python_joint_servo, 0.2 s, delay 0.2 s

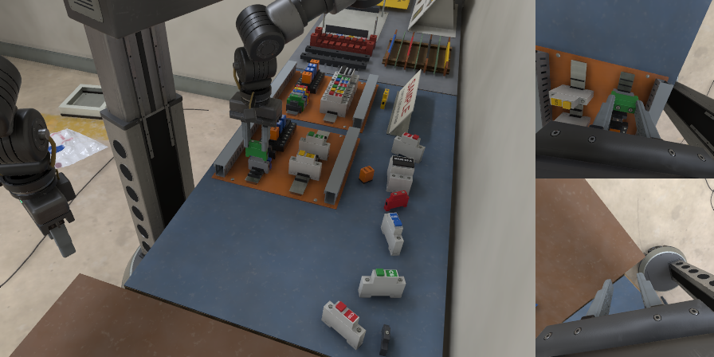R joints 93 80 -120 130 -69 -16 -126, 301 -460 173, 0 0 -100, -99 13 0, 42. L joints 79 -5 -118 114 -69 -21 138, 309 20 103, 0 0 -100, -94 -34 0, 35. Torso joints 920. Base. Camera 855 -594 712, -48 58 -66, 77 64 1
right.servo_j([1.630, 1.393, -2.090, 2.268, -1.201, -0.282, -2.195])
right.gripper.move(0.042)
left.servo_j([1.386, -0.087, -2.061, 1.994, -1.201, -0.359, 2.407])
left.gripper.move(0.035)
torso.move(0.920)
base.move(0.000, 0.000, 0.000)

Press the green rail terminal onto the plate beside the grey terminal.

right.servo_j([1.630, 1.392, -2.090, 2.269, -1.201, -0.281, -2.194])
left.servo_j([1.344, -0.085, -2.085, 1.944, -1.180, -0.387, 2.358])
left.gripper.move(0.023)
